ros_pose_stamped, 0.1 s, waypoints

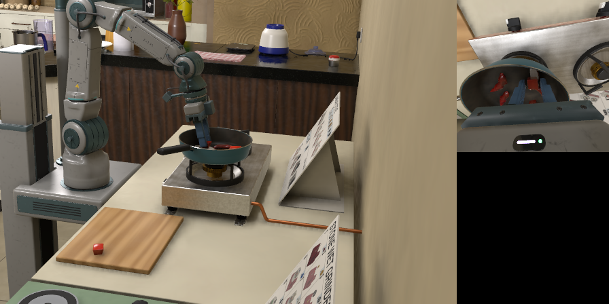R 459 -45 178, 25 -1 -97, 3 100 0, 32. Base. Camera 862 -1668 719, -19 93 -32, 98 22 4
pose: {position: {x: 0.4587, y: -0.0454, z: 0.1781}, orientation: {x: 0.014, y: 0.992, z: -0.002, w: 0.124}}
gripper: {position: 0.0325}
base: {forward: 0.0000, left: 0.0000, turn_left: 0.000}

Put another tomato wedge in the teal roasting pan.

pose: {position: {x: 0.4586, y: -0.0454, z: 0.1806}, orientation: {x: 0.014, y: 0.992, z: -0.002, w: 0.124}}
base: {forward: 0.0000, left: 0.0001, turn_left: 0.000}
